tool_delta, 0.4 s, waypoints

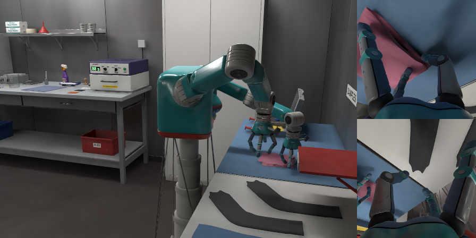R 339 470 1296, -1 100 0, -93 -1 38, 44, tips 0 -29 123, 96 0 109, 0 28 123, -96 0 109. L 537 606 1505, 0 100 1, 93 1 -37, 30, tips 0 22 123, 94 0 110, 0 -21 123, -94 0 110. Base. Camera 628, 0 25 97, 100 1 0

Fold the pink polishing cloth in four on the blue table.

R500500500500500500500t500500500i500500500m500500500r501500500 L503498453500500505504t500502500i502500498m500497500r497500497 B500500500
